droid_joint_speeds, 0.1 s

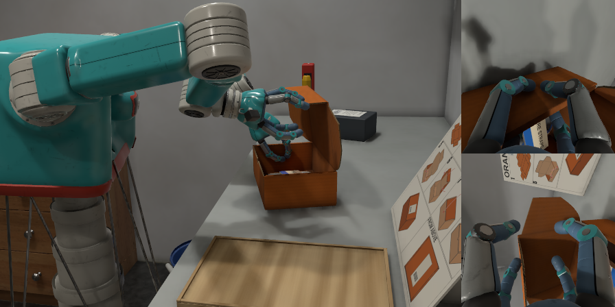R joints 103 43 -100 131 16 -98 -17, 516 -107 210, 97 1 -24, -18 69 -70, 63, tips 0 -39 123, 37 0 123, 0 37 123, -44 0 123. L joints 87 47 -89 114 49 -73 -38, 517 136 50, 54 0 -84, 58 72 38, 10, tips 0 13 121, 14 0 122, 0 -10 122, -10 0 122. Torso joints 308. Base. Camera 354 -1105 447, 2 96 -30, 100 -3 -4

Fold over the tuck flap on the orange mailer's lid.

[0.06, 0.62, 0.02, 0.42, 0.13, 0.30, -0.16, 0.37, 0.000, 0.000, 0.000, 0.000, 0.000, 0.000, 0.000, 0.000, 0.000, 0.000, 0.000, 0.000, 0.00, 0.01, 0.00, 0.01, -0.01, 0.01, 0.00, 1.00, 0.000, 0.000, 0.000, 0.000, 0.000, 0.000, 0.000, 0.000, 0.000, 0.000, 0.000, 0.000, 0.000, 0.000, 0.000, 0.00]
